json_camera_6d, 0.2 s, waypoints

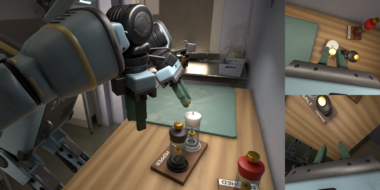R -14 58 442, 5 91 41, 48 33 -81, 39. L 134 13 590, 51 84 17, -38 40 -84, 24. Base. Camera 1272, -5 -91 -41
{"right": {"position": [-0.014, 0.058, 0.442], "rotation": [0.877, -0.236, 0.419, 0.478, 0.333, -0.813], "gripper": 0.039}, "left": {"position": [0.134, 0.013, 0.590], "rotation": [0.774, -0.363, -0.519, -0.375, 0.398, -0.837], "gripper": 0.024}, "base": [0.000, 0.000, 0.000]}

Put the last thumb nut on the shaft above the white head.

{"right": {"position": [-0.014, 0.058, 0.442], "rotation": [0.877, -0.236, 0.419, 0.478, 0.334, -0.813], "gripper": 0.039}, "left": {"position": [0.144, 0.016, 0.587], "rotation": [0.774, -0.362, -0.519, -0.375, 0.398, -0.837], "gripper": 0.018}, "base": [0.000, 0.000, 0.000]}
